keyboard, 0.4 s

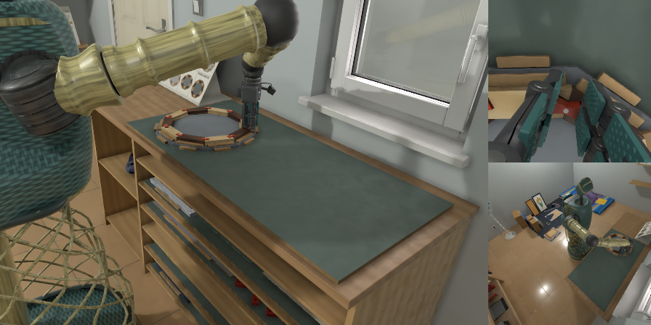R 48 556 1382, 0 100 0, -26 0 -97, 25. Base. Camera 625, 2 46 89, 100 -5 0

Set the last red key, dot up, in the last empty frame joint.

> f7 x25
